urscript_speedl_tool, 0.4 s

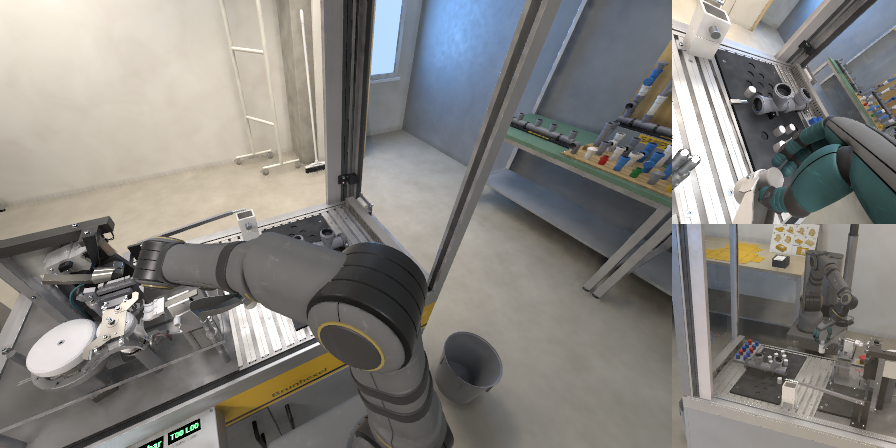R -194 481 354, 0 100 0, 58 0 82, 22, tips 13 22 104, 18 56 105, 3 57 106. Base. Camera 619, 0 65 76, 100 0 0

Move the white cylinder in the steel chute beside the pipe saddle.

speedl(in_tool([0.001, 0.002, 0.003, 0.00, 0.00, 0.00]), a=5)
rq_move(251)
set_thumb([0.003, 0.012, -0.005])
set_index([-0.001, -0.006, -0.002])
set_middle([0.000, 0.000, -0.002])
set_base([0.000, 0.000, 0.000])
